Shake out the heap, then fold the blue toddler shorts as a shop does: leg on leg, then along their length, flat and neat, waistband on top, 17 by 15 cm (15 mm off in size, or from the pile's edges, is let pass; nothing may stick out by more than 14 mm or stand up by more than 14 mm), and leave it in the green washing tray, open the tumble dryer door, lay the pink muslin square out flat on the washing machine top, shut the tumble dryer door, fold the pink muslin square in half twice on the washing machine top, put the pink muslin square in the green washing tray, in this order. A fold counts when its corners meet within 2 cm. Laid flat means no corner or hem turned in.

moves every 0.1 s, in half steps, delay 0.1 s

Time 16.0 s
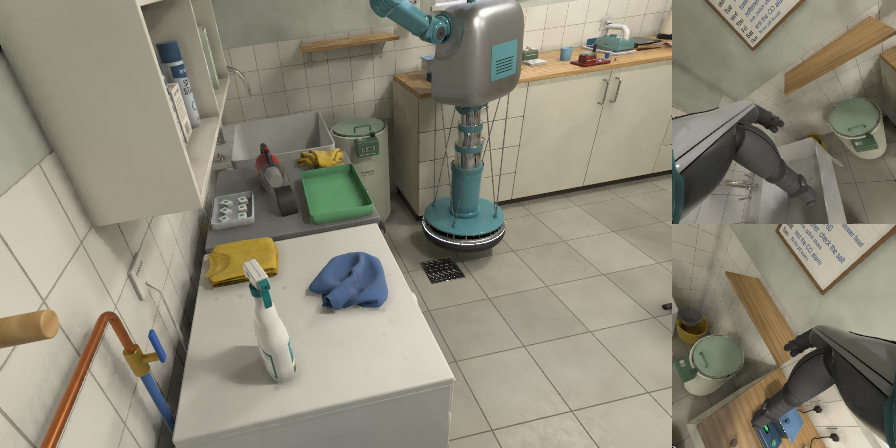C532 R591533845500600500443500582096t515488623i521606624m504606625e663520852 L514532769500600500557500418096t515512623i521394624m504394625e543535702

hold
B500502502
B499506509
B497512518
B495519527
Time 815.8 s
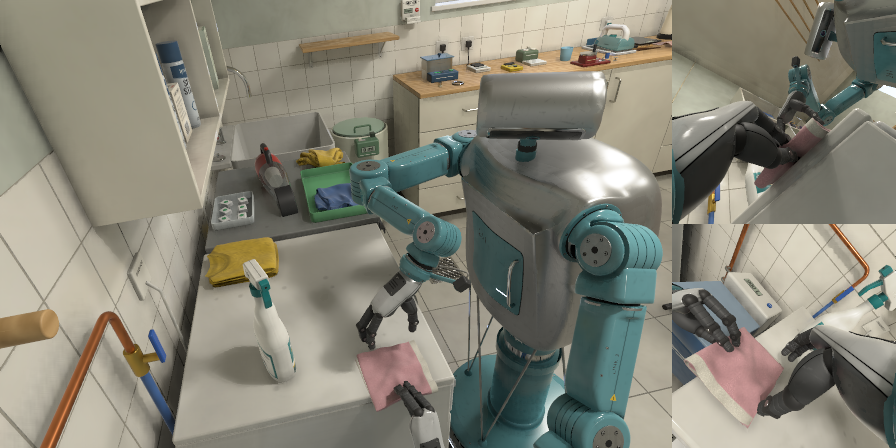C532 R510659398499600499407499462078t515500625i521593625m504593625e504613478 L513674373470510595502599490000t515461625i522449626m503453626e586676350

R494488559498480502500 L501486504t504468485i497523489m502510494
R494490557498478502500 L501486504498500500500t502475490i497518492m502507496e506502503
R494492559498476502500 L499482504496500501500t501482493i498514494m501505496e501504508
R494492561498476502500e489510580 L499480506496500499500m500506496e503504506
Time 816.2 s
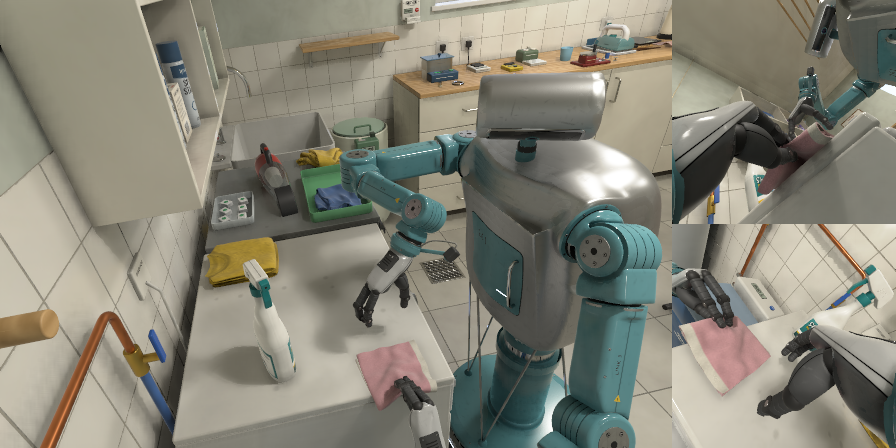C532 R508656411497600498415496448078t515500625i521593625m504593625e500612495 L513671373470512595502599488000t516462625i523450626m505452626e588677350

R496494561498478502500e493516582 L499478506496500499500t501481493
R494494561499478504500 L499478508
R494494561499476504500 L499476508498500500500
R494494561498476502500 L499476508496500501500
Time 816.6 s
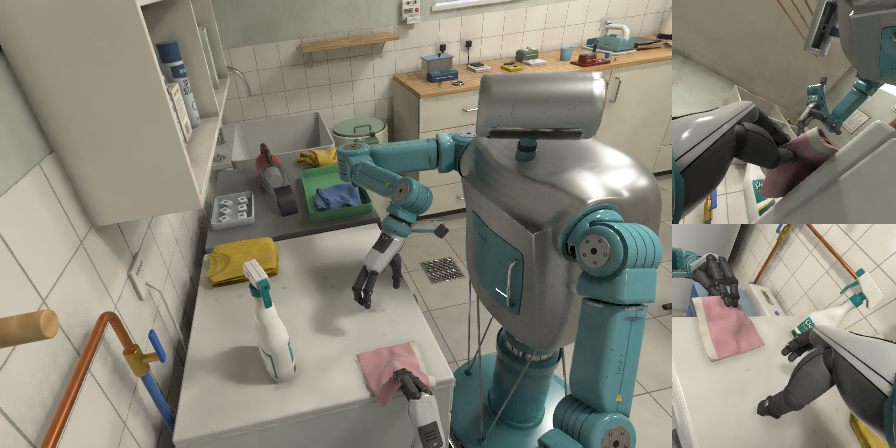C532 R507655424495600495425493434078t515500625i521593625m504593625e499614512 L513666375470515594503599486000t515462625i521449626m505452626e589677350

R496496561496476503500 L499476508496500499500
R496498561496478503500 L499476508496500499500
R497498565496478503500 L497474510494500499500
R497496569495480505500 L498472512492500499500
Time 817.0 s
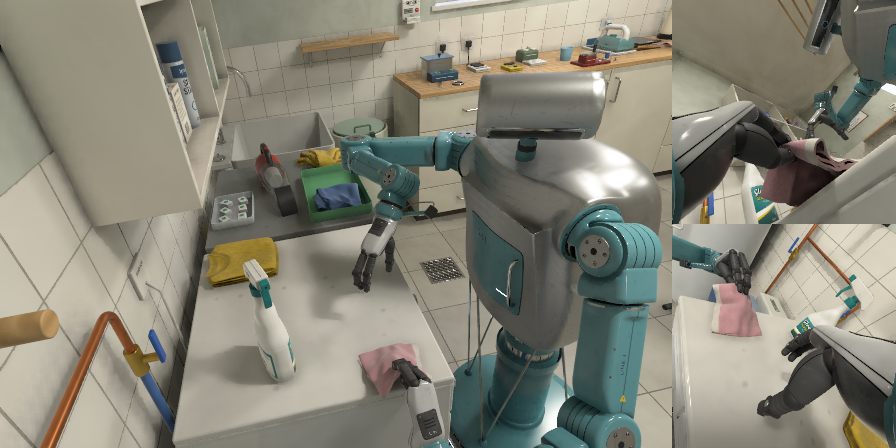C532 R506654437494599492437489423078t515500625i521593625m504593625e504616532 L513661377470518594504598482000t515462625i521449626m505452626e591676349

R498496571493480505500e551498606 L498472514492500499500
R498496571492478503500 L498472514492500499500
R497498569494478503500 L496472517490500499500
R497498569492478503500 L496470517490500499500
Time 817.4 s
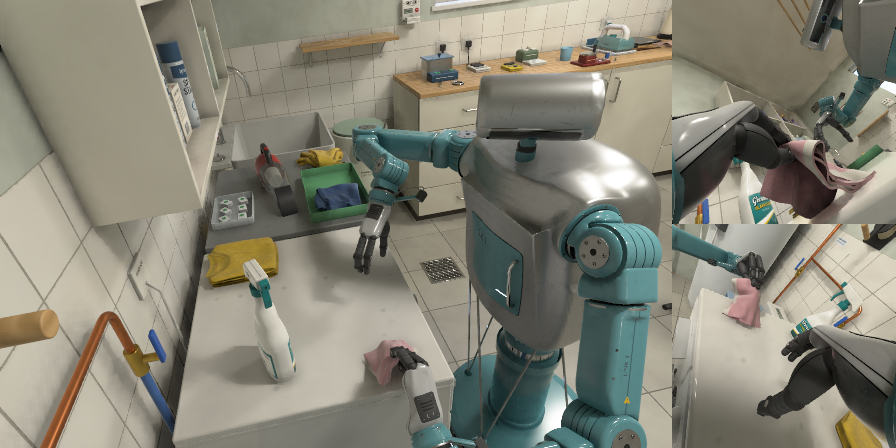C532 R506653451492599485451483415078t515500625i521593625m504593625e516616554 L512655380470525592505597476000t515462625i521449626m505452626e591675346

R499500565492478503500 L498470514492500497500
R498500563492478503500 L498472514490500497500
R499502565492480503500 L498470514488500498500
R499502567490480503500 L498468514488500500500
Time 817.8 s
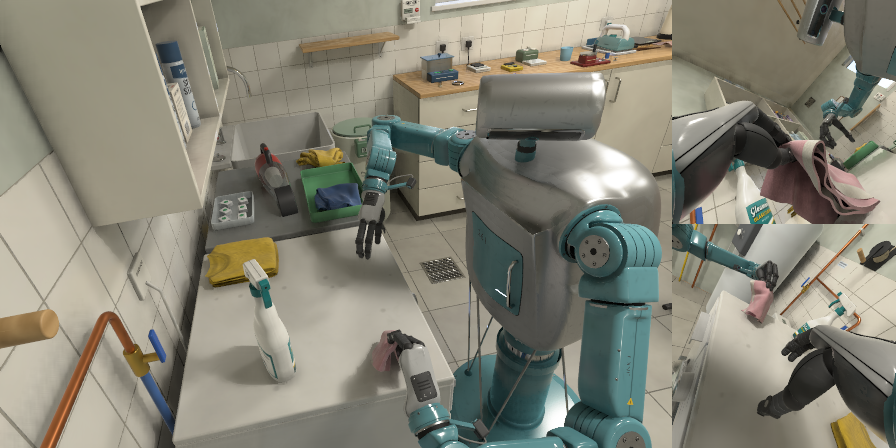C532 R505653465492597478465477409078t515500625i521593625m504593625e533616570 L511650383471532590506595468000t515462625i521449626m505452626e590673344

R500500561490482503500 L498470512488500500500e497480478
R499500549490484503500 L499476510490500497500
R498500533494488503500 L499482506492500497500
R499502520496490501500 L499488504
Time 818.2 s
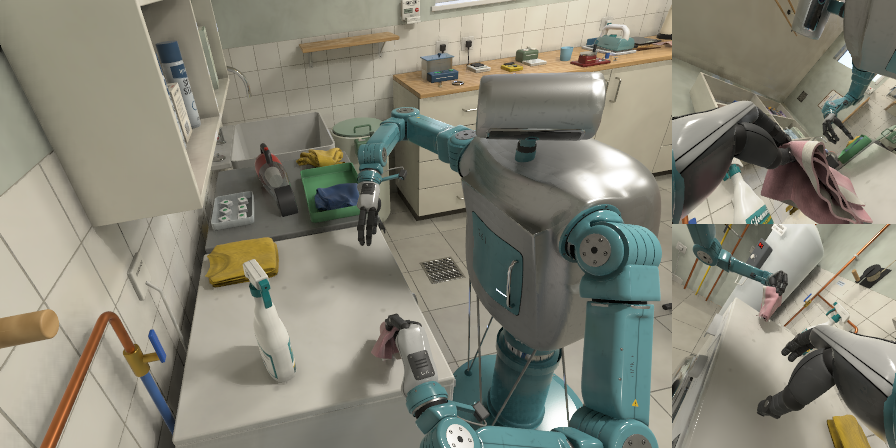C532 R505653476493595470477470408078t515500625i521593625m504593625e546615576 L511644385471540587507591460000t515462625i521449626m505452626e589669340

R501502508498494500500 L500496500498500500500
R500500502 L500500500
L500500500
hold
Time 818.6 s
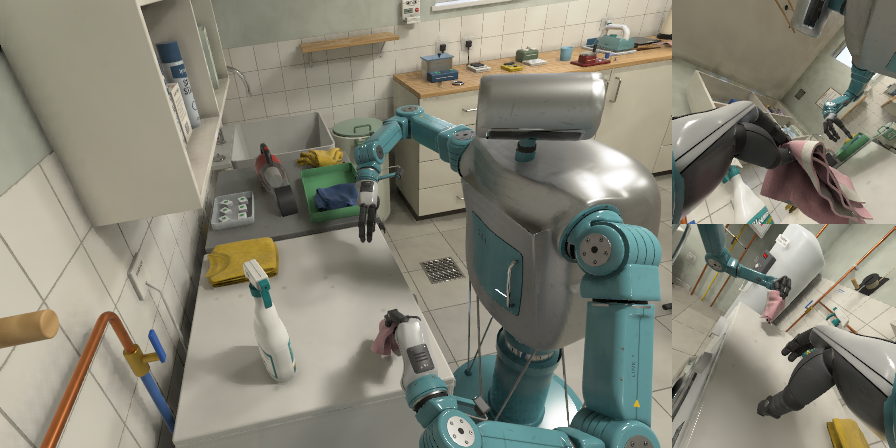C532 R505653477493595469480468407078t515500625i521593625m504593625e547615577 L511643386471542586507591459000t515462625i521449626m505452626e589669339

hold
hold
hold
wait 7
R500496500 L500494500e499498506
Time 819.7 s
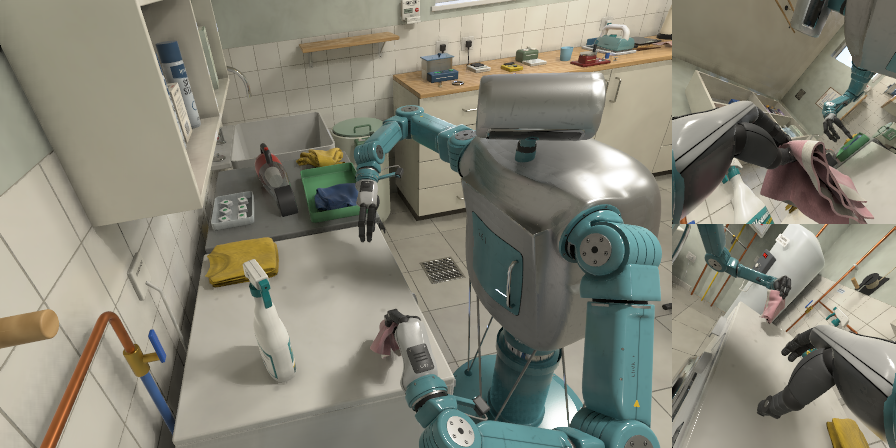C532 R505653477493595469480468407078t515500625i521593625m504593625e547615577 L511643386471542586507591459000t515462625i521449626m505452626e589669339

R502484500e502486500 L502482500e494496519
R502470502e504474499 L502470500e492488527
R502460502500500502500e504466499 L502460500e490476530
R500450500e504462499 L500450500498500500500e490466528
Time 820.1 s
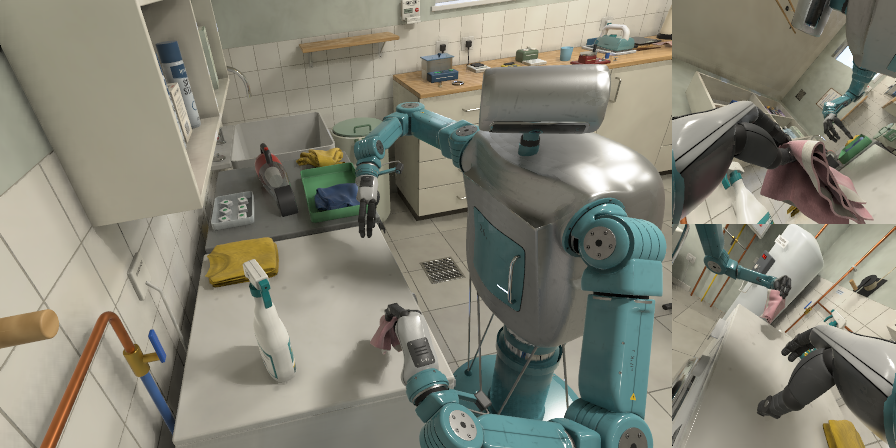C532 R505647478493595469480468407078t515500625i521593625m504593625e548610577 L511637385471541586507591459000t515462625i521449626m505452626e588666344

R502446500e502462498 L500444502e489460524
R500450500e502462498 L500450500e493458519
R500456500e502462498 L500456500e496458517
R500458500e502464498 L500458500e498458514
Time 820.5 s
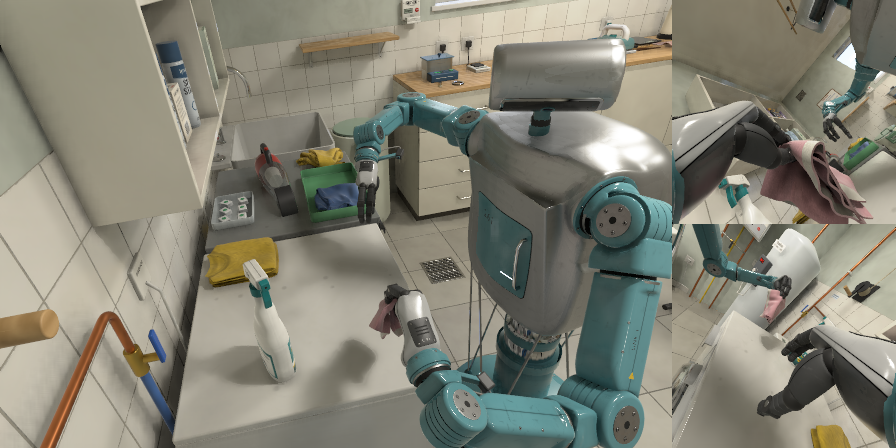C532 R506636478493595469480468407078t515500625i521593625m504593625e548602577 L511626386471542586507591458000t515462625i521449626m505452626e586657348

R500458500e504466497 L500456500e498458512
R500458500e502466498 L500456500e498458512
R500460500e502466498 L500460500e498458512
R500460500e502466498 L500462500e498458512
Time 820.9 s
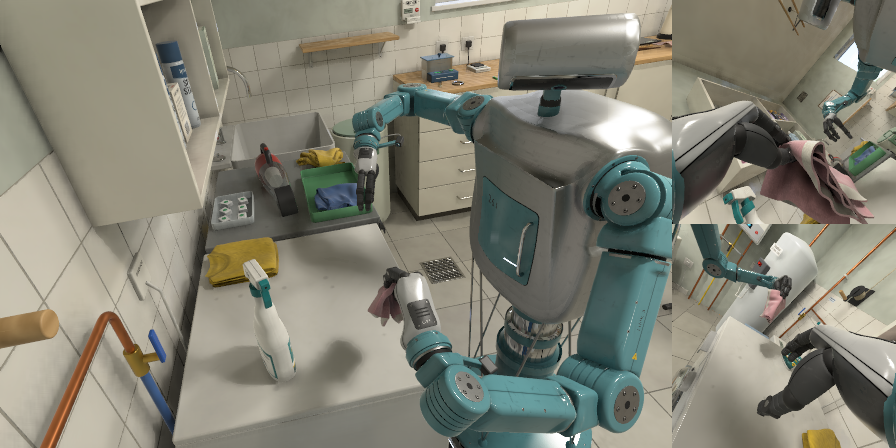C532 R506627478492595469480468407078t515500625i521593625m504593625e549595576 L511617386471542586507591458000t515462625i521449626m505452626e585648351

R500460500e502468498 L498460500e498458512
R500460500e502468498 L498460500e498458512
R498460500e502470498 L500460500e498458512
R498460500e501470496 L500462500e500458512
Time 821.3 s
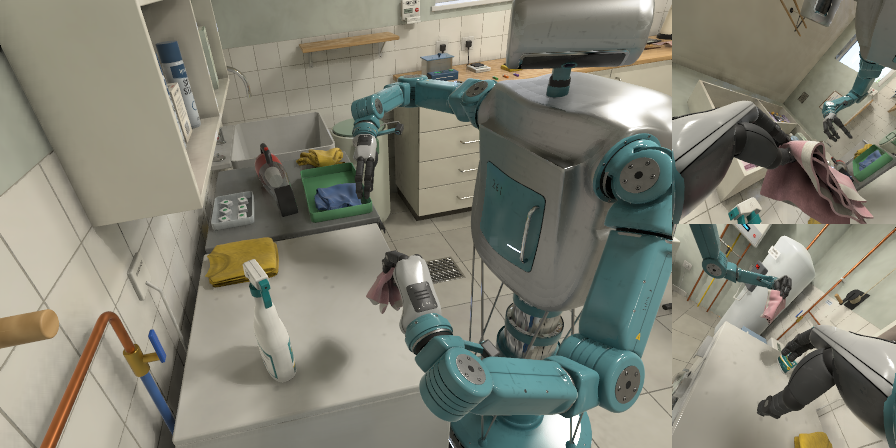C532 R506619478493595469480468407078t515500625i521593625m504593625e549588576 L511609386471542586507591458000t515462625i521449626m505452626e584639354

R500460500e501470496 L500460500e498456512
R500462500e501470496 L500462498e498456512
R500470500500500498500e501474496 L498470498e498458514
R498482498e501484496 L498482500e498470514
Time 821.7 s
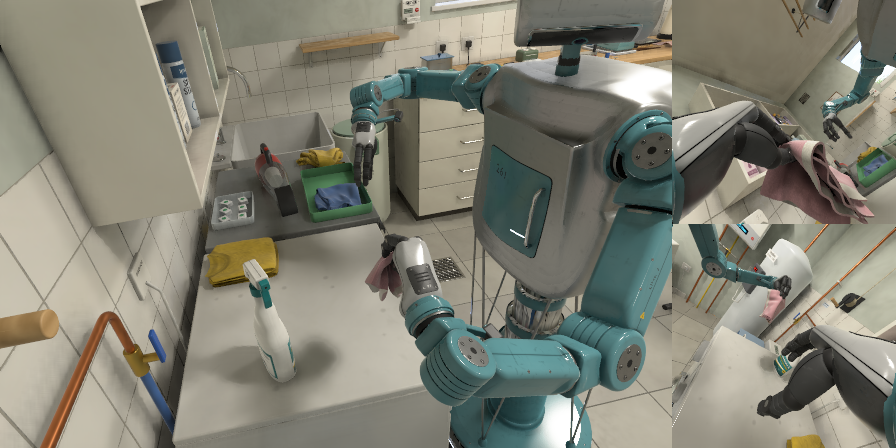C532 R506611478493595469480468407078t515500625i521593625m504593625e550582575 L511601385471542586507591458000t515462625i521449626m505452626e584630356

Re500498498 Le497488510
hold
hold
hold
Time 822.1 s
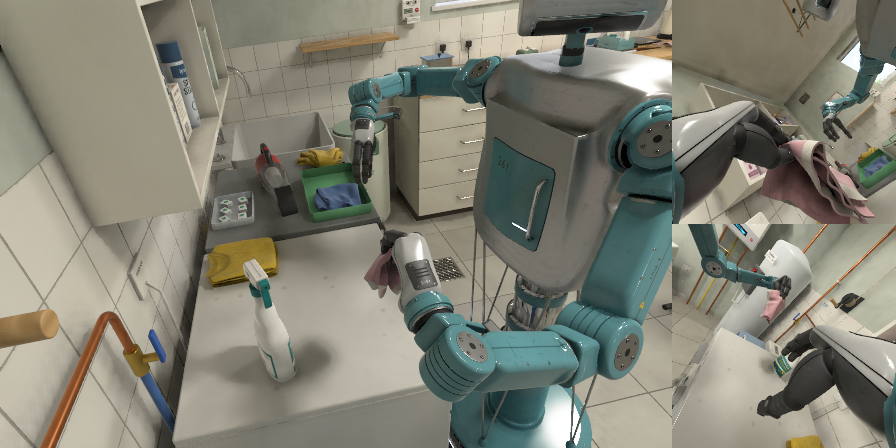C532 R505611477494595469480468407078t515500625i521593625m504593625e550582574 L511601385471542586507591458000t515462625i521449626m505452626e583629358

hold
hold
hold
hold
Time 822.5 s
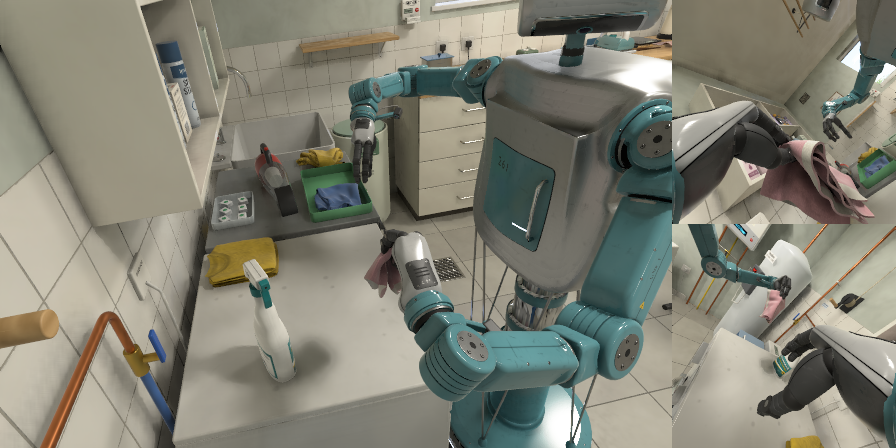C532 R505610477493595469480468407078t515500625i521593625m504593625e550582574 L511601385471542586507591458000t515462625i521449626m505452626e583629358

hold
hold
hold
L500500502498498498500
L500500502495496497500
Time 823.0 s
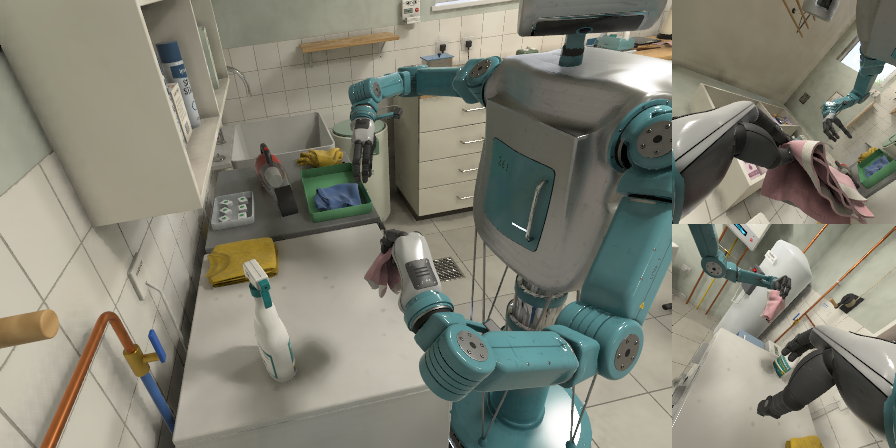C532 R505610477493595469480468407078t515500625i521593625m504593625e550582574 L511601386471543586508590458000t515462625i521449626m505452626e583629357

L499500504491492493500
L499500504487490492500
L499500506483488492500
L499500506481488491500
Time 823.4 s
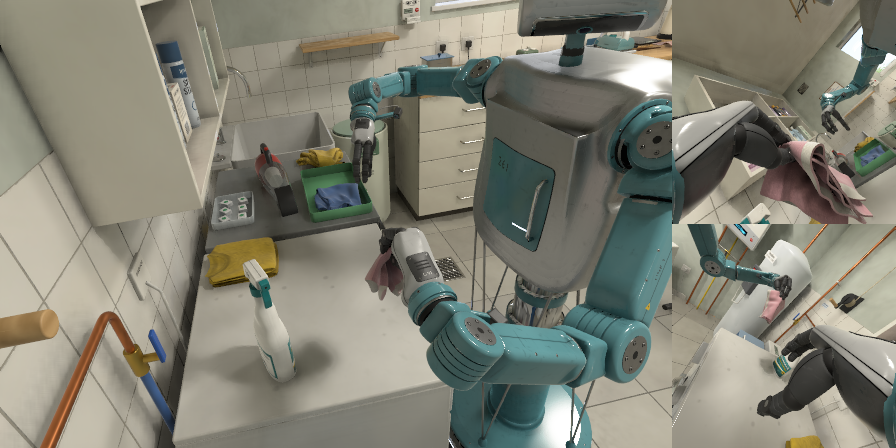C532 R505610477493595469480468407078t515500625i521593625m504593625e550582574 L511601386468552579516585451000t515462625i521449626m505452626e586629355

L499502508481486491500
L497502508481486491500
L497502510481486491500
L497502510481486491500
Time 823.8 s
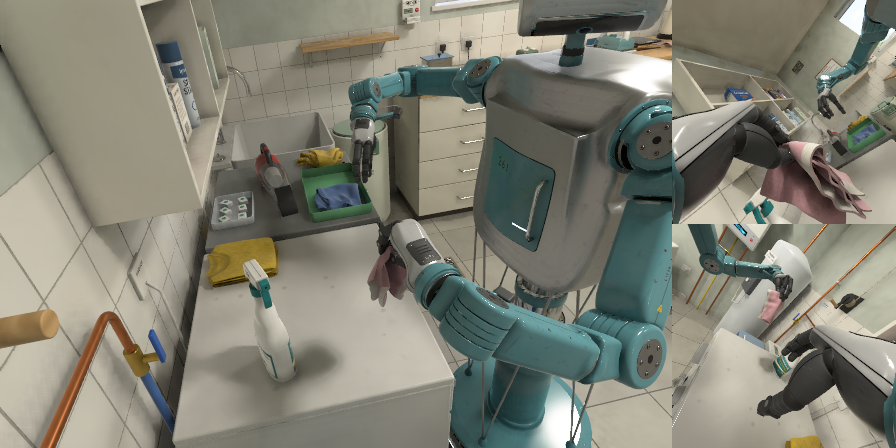C532 R505610477493595469480468407078t515500625i521593625m504593625e550582574 L510602388465565567527576441000t515462625i521449626m505452626e588628352

L497504510480486489500
L497502510480486489500
L498502512481486491500
L498504512479488491500
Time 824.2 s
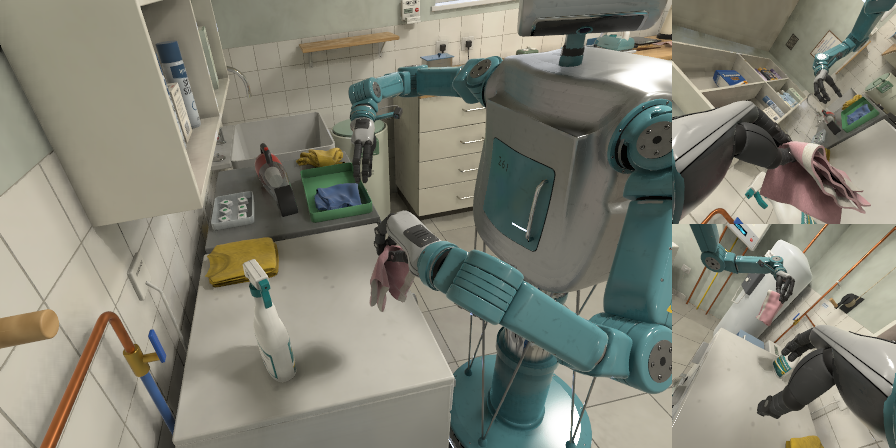C532 R505610477493595469480468407078t515500625i521593625m504593625e550582574 L509603390464577553539564434000t515462625i521449626m505451626e589625348

L498504512479488491500
L498504512481486491500
L496504513481486491500
L496504513480486489500
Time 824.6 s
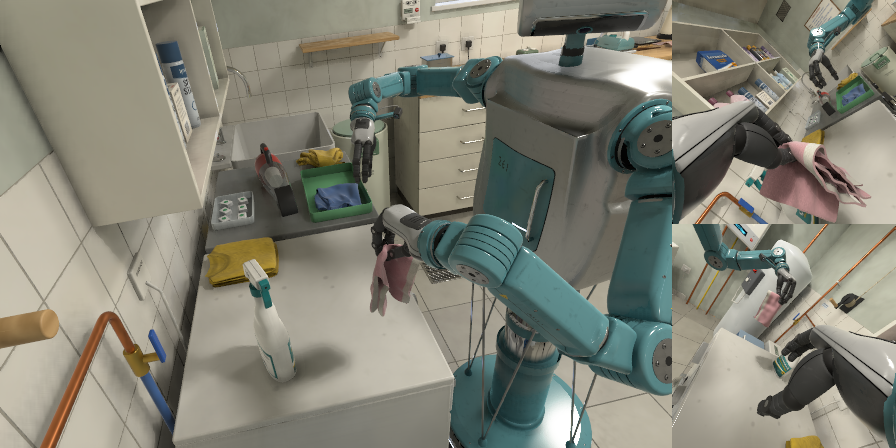C532 R505610477493595469480468407078t515500625i521593625m504593625e550582574 L509605392466586538550551430000t515462625i521449626m505451626e587622345

L496504513482486488500
L496504513486486486500
L495504511488484484500
L495504511489484481500
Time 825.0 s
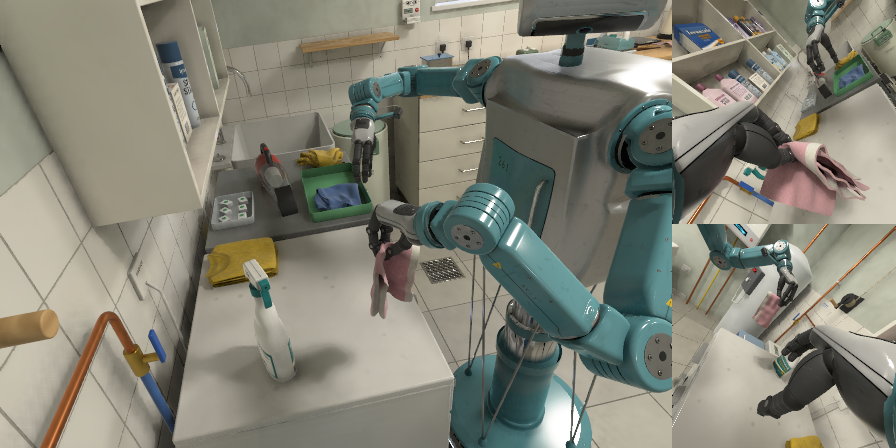C532 R505610477493595469480468407078t515500625i521593625m504593625e550582574 L508606394472593524562537431000t515462625i521449626m505451626e583618344

L495504511491484481500
L495504511491484481500
L495506511491484481500
L495506511491484481500
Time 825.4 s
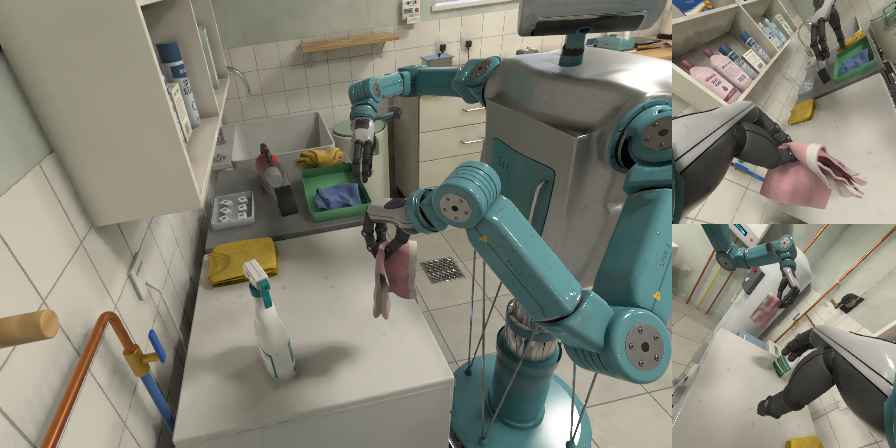C532 R505610477493595469480468407078t515500625i521593625m504593625e550582574 L507607395483597515574523437000t515462625i521449626m505451626e577614345

L495504511492484483500
L496504513490484483500
L494506513489484481500
L494506513491486481500
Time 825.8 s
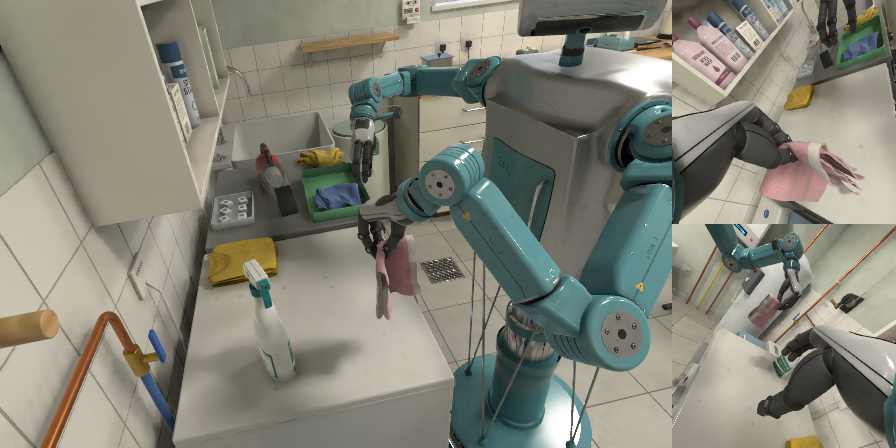C532 R505610477493595469480468407078t515500625i521593625m504593625e550582574 L507609398495600507583508445000t515462625i521449626m505451626e571610348

L494506513491484481500
L494506513491484481500
L494508513489484481500e472474514
L496508513489484481500e475466505
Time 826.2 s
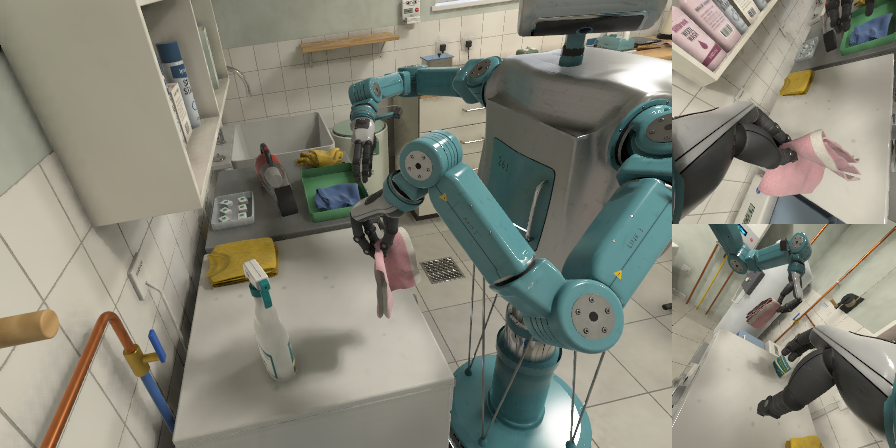C532 R505610477493595469480468407078t515500625i521593625m504593625e550582574 L506610400508600501589493455000t515462625i521449626m505451626e565606351

L496508513492484483500e476462503
L494508513492484483500e476462503
L494508513491484481500e475460507
L494508515491484481500e475460509
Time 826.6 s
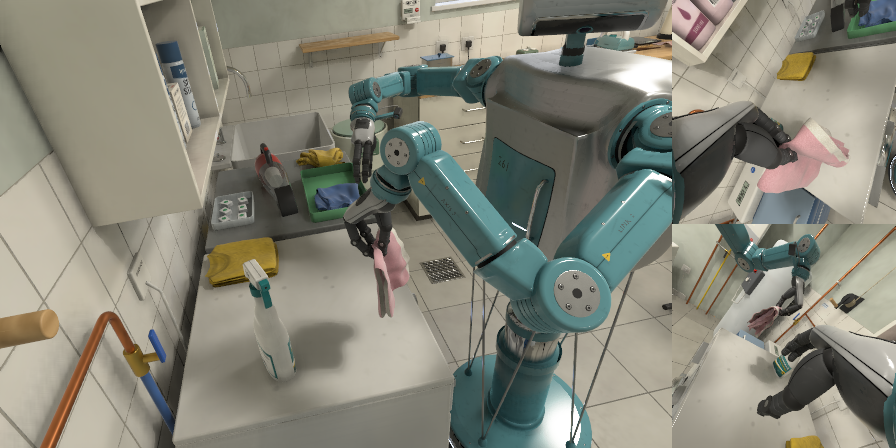C532 R505610477493595469480468407078t515500625i521593625m504593625e550582574 L505612402522597496592478466000t515462625i521449626m505451626e559598352

L494508515491486481500e475460511
L494508513492486483500e478462513
L493508511492486483500e480464515
L495506511492486485500e484466512
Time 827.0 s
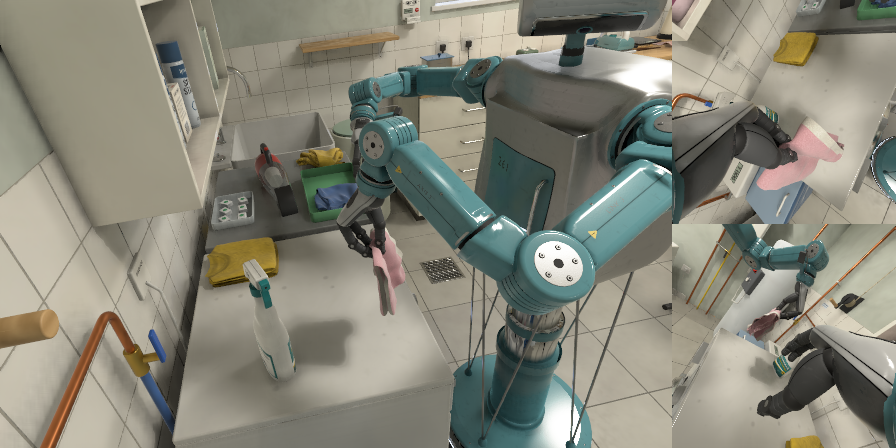C532 R505610477493595469480468407078t515500625i521593625m504593625e550582574 L505614405535593493591464478000t515462625i521449626m505451626e555590355

L497506508495490491500e487476510
L497504506497494494500e493482505
hold
L500500500500498498500
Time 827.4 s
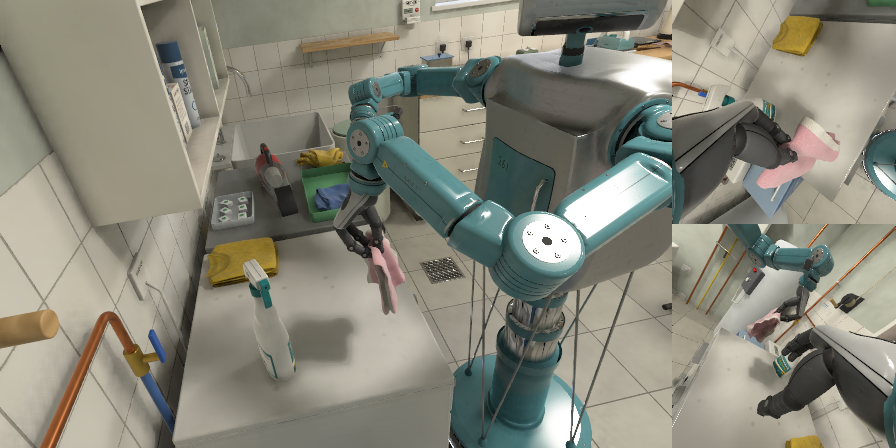C532 R505610477493595469480468407078t515500625i521593625m504593625e550582574 L504614406541591492589458484000t515462625i521449626m505451626e553586357

hold
L500500500500500500500
hold
hold
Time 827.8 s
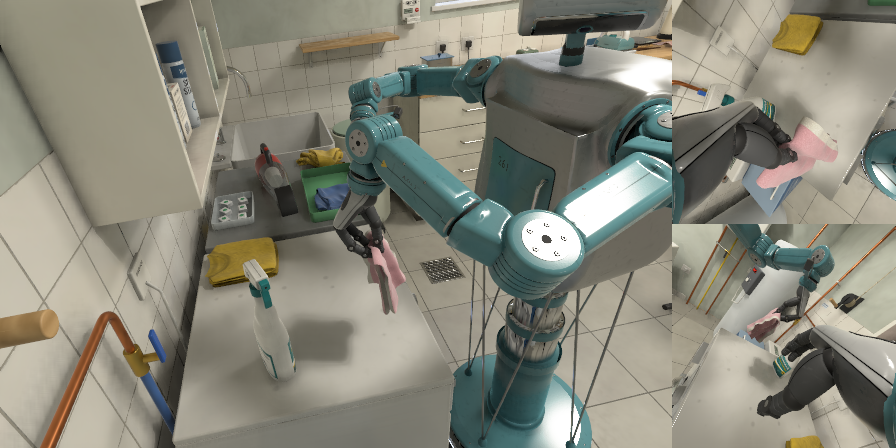C532 R505610477493595469480468407078t515500625i521593625m504593625e550582574 L504614406541591492589458484000t515462625i521449626m505451626e553586357

hold
hold
hold
hold
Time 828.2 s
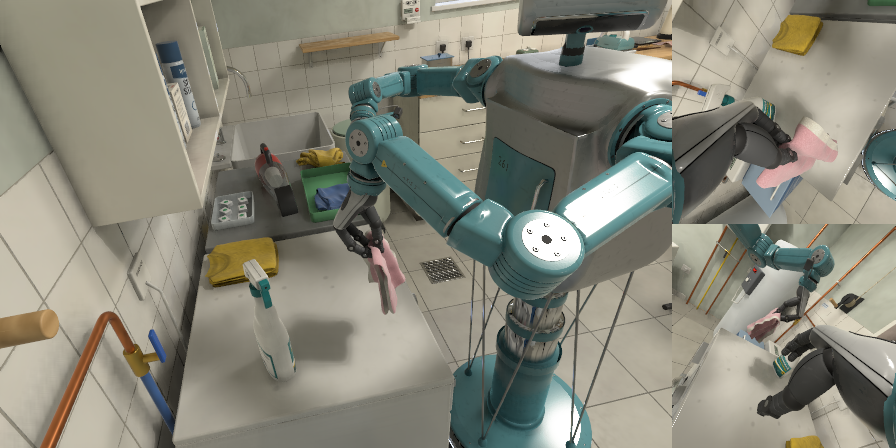C532 R505610477493595469480468407078t515500625i521593625m504593625e550582574 L504614406541591492589458484000t515462625i521449626m505451626e553586357

hold
hold
hold
B500497500
B499489498
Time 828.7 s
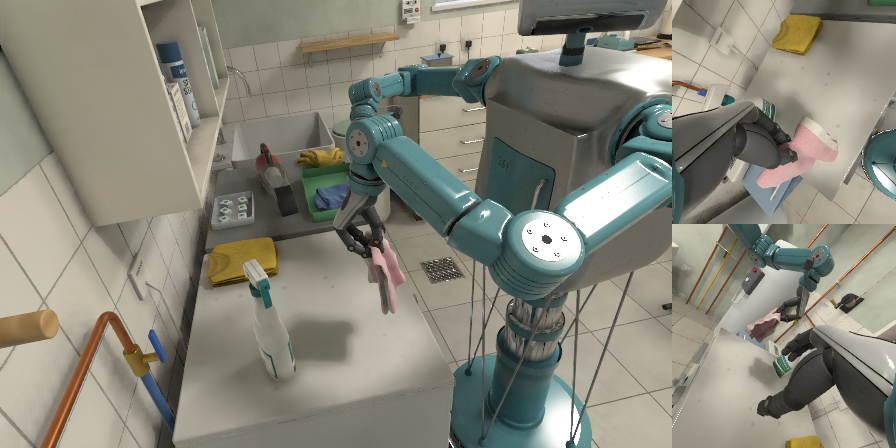C532 R505610478493595469480468407078t515500625i521593625m504593625e550582575 L504614407541591492589458484000t515462625i521449626m505451626e553586357

B498479494
B498468491
B497458489
B496450488
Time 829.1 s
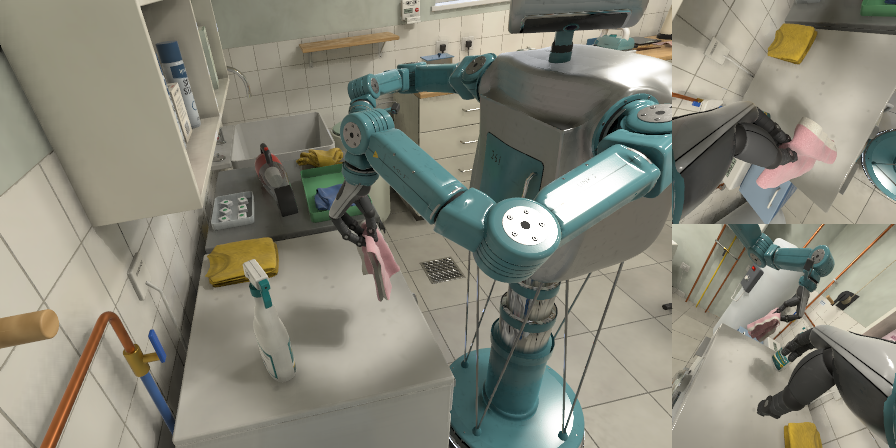C532 R503610493493595469478468408078t515500625i521593625m504593625e550582589 L501614422541591492589458482000t515462625i521449626m505451626e548586371

B495444486
B495439484
B495435483
R500500502 B495433483
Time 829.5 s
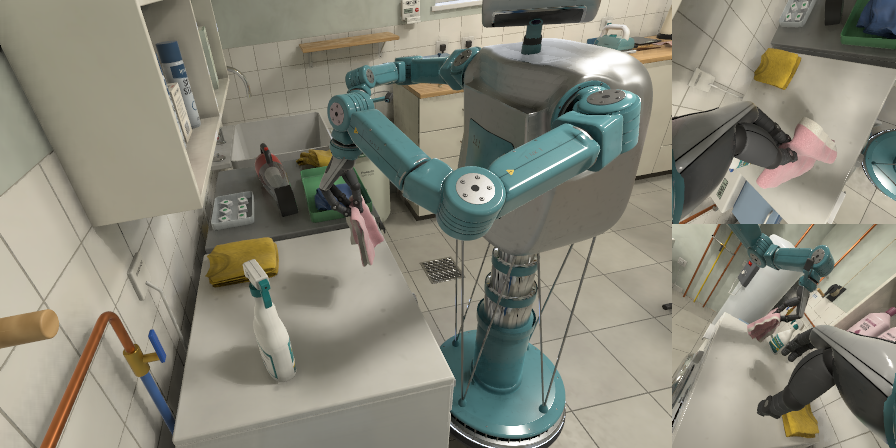C532 R501610524491595470473468409078t515500625i521593625m504593625e552582618 L495614453541591490588458478000t515462625i521449626m505451626e540586400

B495434483
B495436484
B495439485
B495444486
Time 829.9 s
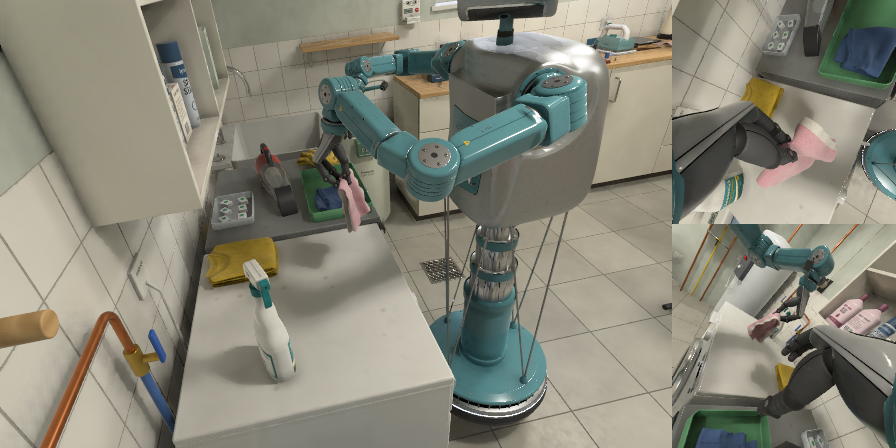C532 R500610558490595470469468410078t515500625i521593625m504593625e556582649 L491614487540591487587458474000t515462625i521449626m505451626e533586432

B496451487
B497460489
B498469492
B498479495
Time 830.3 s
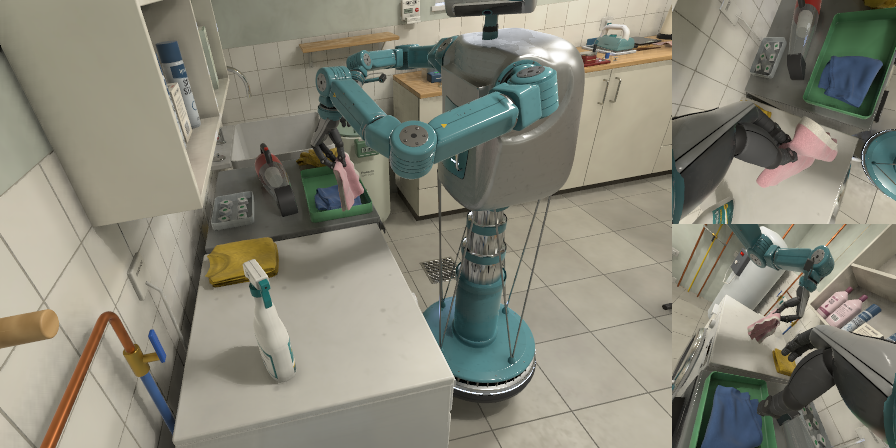C532 R500610580489595470466468412078t515500625i521593625m504593625e559582669 L489614510540591486586458471000t515462625i521449626m505451626e529586453

B499489497
B500494498
B502489497
B504479495
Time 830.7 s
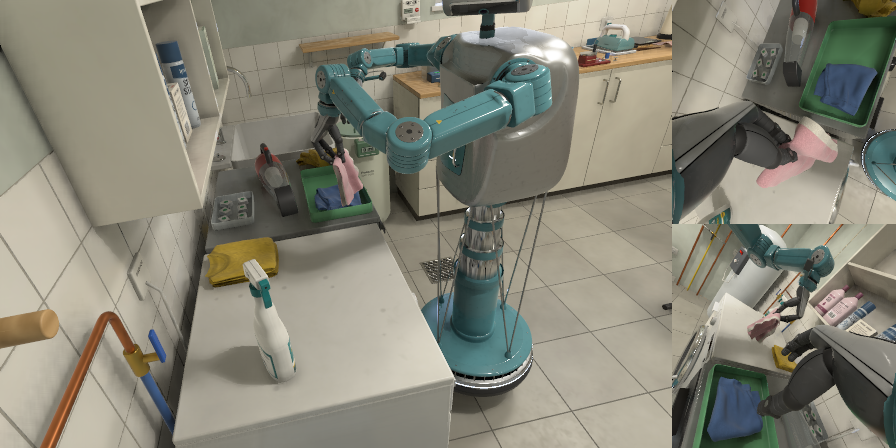C532 R501610584488595471465469412078t515500625i521593625m504593625e560582674 L488614514539591486586458470000t515462625i521449626m505451626e528586458

B505467492
B506456489
B508448487
B509442486
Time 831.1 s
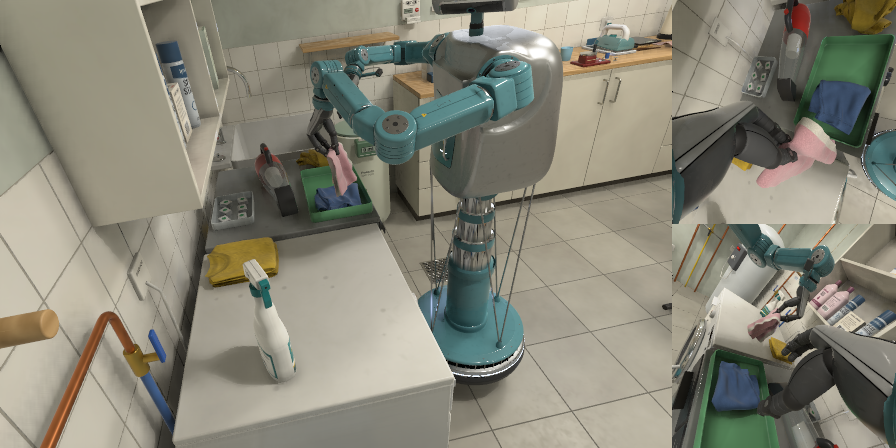C532 R498610605487595471462468413078t515500625i521593625m504593625e559582692 L483614536539591485585458467000t515462625i521449626m505451626e521586478

B509438485
B509436485
B510435484
B510436484
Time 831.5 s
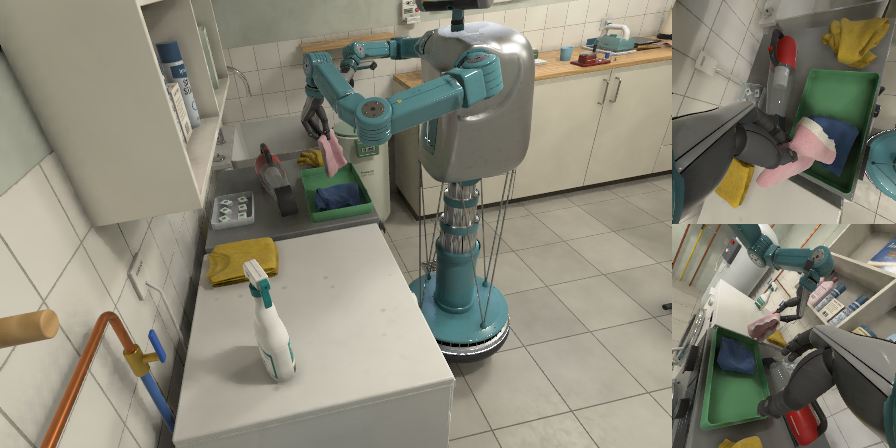C532 R494610638486595471458468415078t515500625i521593625m504593625e560582722 L476614569538591483583458463000t515462625i521449626m505451626e511586509

B509440485
B508445486
B507452488
B506460490
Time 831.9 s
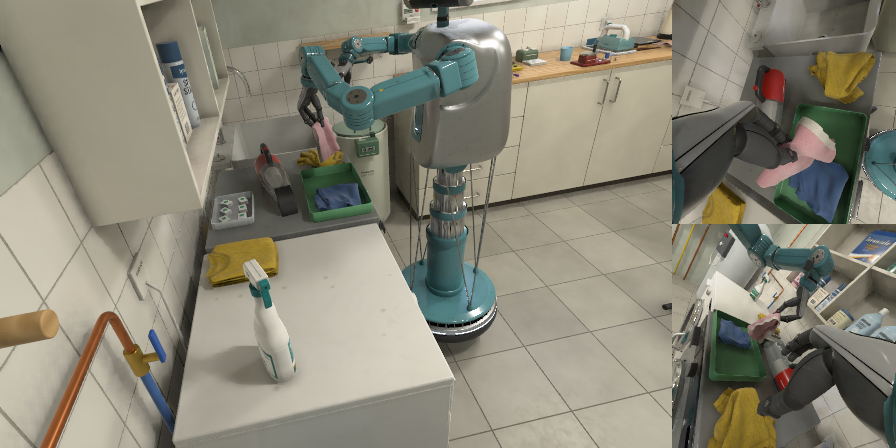C532 R492610667485595472455468417078t515500625i521593625m504593625e562582747 L471614599537591481581458460000t515462625i521449626m505451626e504586537

B505469493
B503480495
B501491498
hold
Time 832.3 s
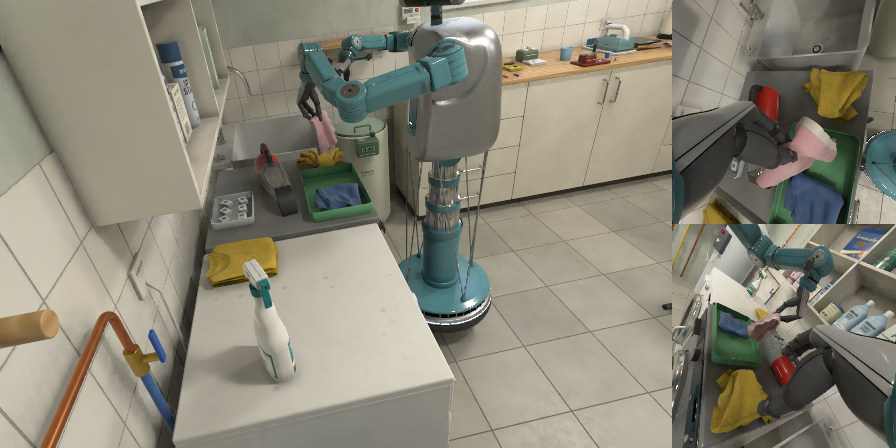C532 R492610678485595472454468417078t515500625i521593625m504593625e563582758 L470614611537591480581458459000t515462625i521449626m505451626e502586548

hold
hold
hold
hold
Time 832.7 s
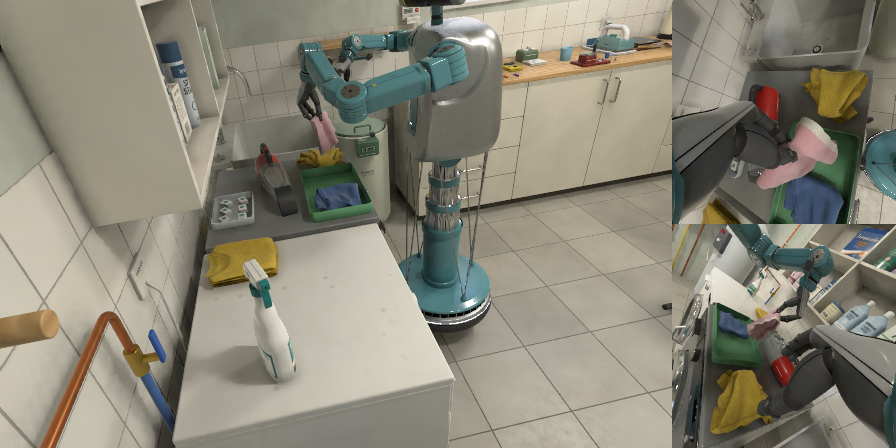C532 R492610678485595472454468417078t515500625i521593625m504593625e563582757 L470614610537591481581458459000t515462625i521449626m505451626e502586548

hold
hold
hold
L504502499500498500500
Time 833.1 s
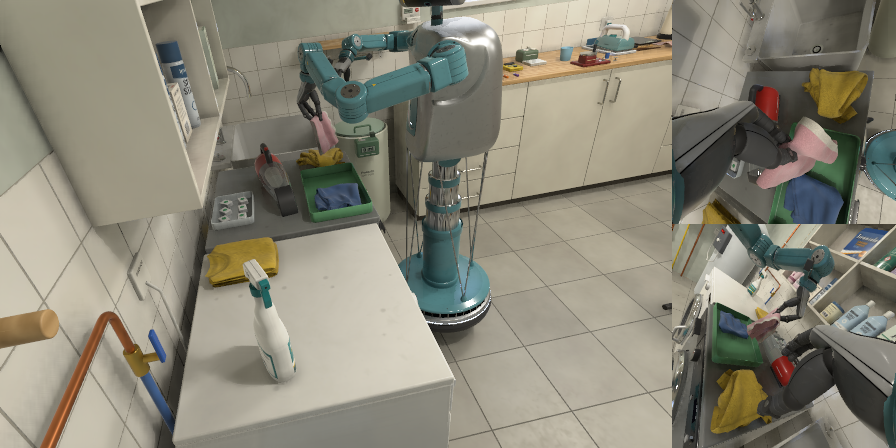C532 R492610678485595472454468417078t515500625i521593625m504593625e563582757 L470614610537591481581458459000t515462625i521449626m505451626e502586548

L510506499500494500500e501496492
L516510498498488502500e502494486
L520514497498486502500e504494481
L526518497498484500500e504494481
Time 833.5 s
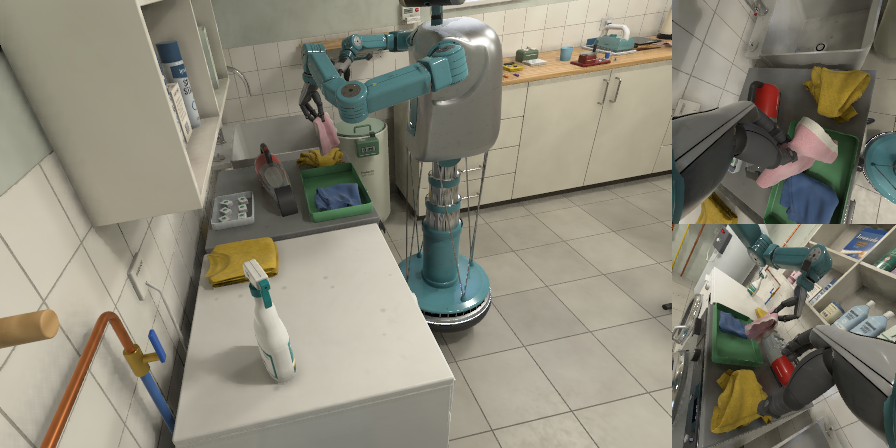C532 R492610678485595472454468417078t515500625i521593625m504593625e563582757 L473616610537591483584459465000t515462625i521449626m505451626e502585545

L530518498498480500500e503490479
L530520498498478502500e503488479
L530520496498480502500e504488481
L532520496500480500500e504496485
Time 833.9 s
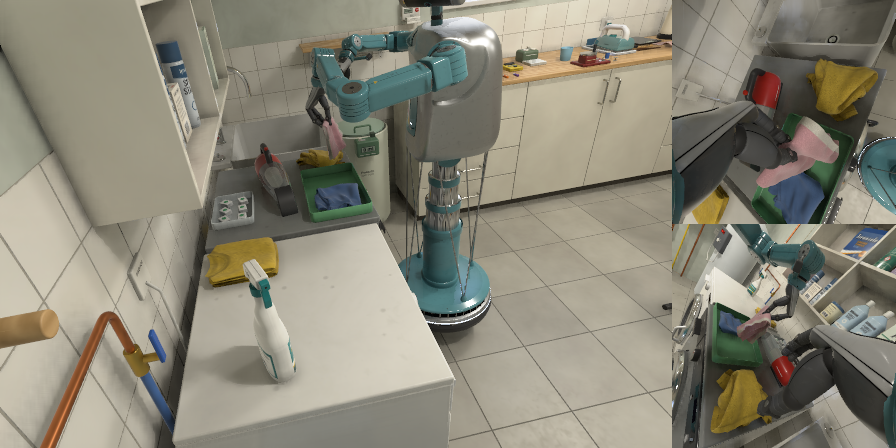C532 R492610678485595472454468417078t515500625i521593625m504593625e563582757 L479621609538591487589460478000t515462625i521449626m505451626e503583541

L532520496500480500500e505504489
L530520498498480502500e503500492
L530520498498480502500e503492490
L530520496498480500500e501494494
